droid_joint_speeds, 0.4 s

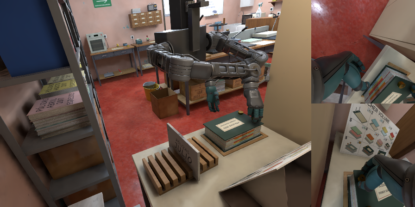R joints 89 19 -103 93 56 -96 121, 563 -66 85, 0 0 -100, 72 -69 0, 17, tips 15 31 124, 24 64 125, 6 62 125, -10 43 55. L joints 64 25 -105 135 17 -82 -99, 342 -54 60, 80 -55 -25, 20 -14 97, 41, tips 15 -19 124, 21 -74 125, 4 -75 125, -13 -75 121. Torso joints 299. Base. Camera 918 -785 569, -78 43 -45, 54 83 -12

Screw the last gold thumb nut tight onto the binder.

[0.00, 0.00, 0.00, 0.00, 0.00, 0.00, -0.02, 0.98, 0.000, 0.003, 0.000, 0.000, 0.000, 0.000, -0.001, -0.002, 0.000, 0.000, 0.000, 0.000, 0.00, 0.00, 0.00, 0.00, 0.00, 0.00, 0.00, 0.58, 0.000, 0.000, 0.000, 0.000, 0.000, 0.000, 0.000, 0.000, 0.000, 0.000, 0.000, 0.000, 0.000, 0.000, 0.000, 0.000]
